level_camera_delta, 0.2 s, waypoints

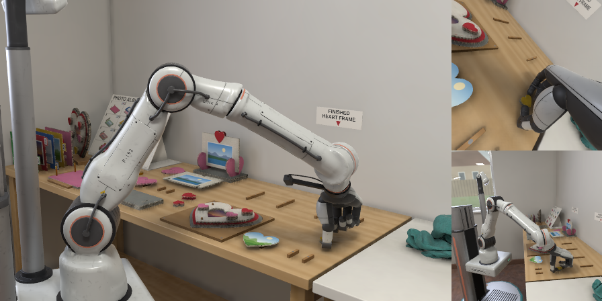R 280 533 1296, 1 100 2, 30 -3 95, 19, tips 24 39 154, 24 97 156, 9 61 105, -14 57 94, -30 56 84. Base. Camera 1310, 0 21 98, 100 -1 0

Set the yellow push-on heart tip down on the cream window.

R500502500501499501498t500501500i500497500m500500500r500500500l500500500 B500500500
